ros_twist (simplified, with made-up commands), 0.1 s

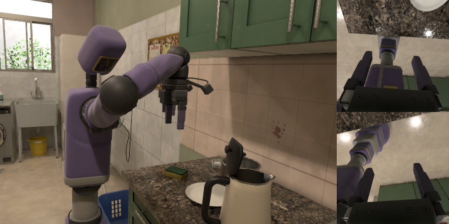R 213 -297 354, 0 0 -100, 0 -100 0, 68. L 329 -5 337, 0 0 -100, 0 -100 0, 68. Camera -95 -917 494, 42 90 -16, 91 -41 4

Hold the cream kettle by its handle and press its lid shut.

right_twist: {linear: {x: -0.001, y: 0.003, z: -0.102}, angular: {x: 0.00, y: 0.00, z: 0.00}}
right_gripper: {position: 0.068}
left_twist: {linear: {x: -0.006, y: -0.003, z: -0.098}, angular: {x: 0.00, y: 0.00, z: 0.00}}
left_gripper: {position: 0.068}
